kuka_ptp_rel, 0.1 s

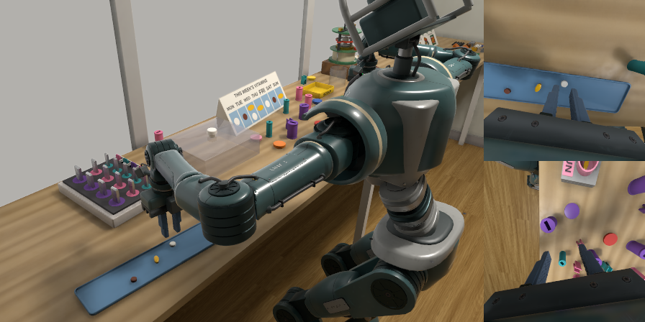R joints 89 97 -78 125 -84 99 -81, 301 -415 152, 0 0 -100, 94 34 0, 54. L joints 87 92 -96 114 -93 82 12, 344 446 56, 0 -1 -100, -17 -98 0, 21. Torso joints 312. Base. Camera -292 900 685, 58 -65 -50, -74 -67 0

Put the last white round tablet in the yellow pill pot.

L: PTP_REL {A1 -0.40, A2 -0.09, A3 -0.30, A4 -0.12, A5 -0.25, A6 -0.64, A7 0.01}
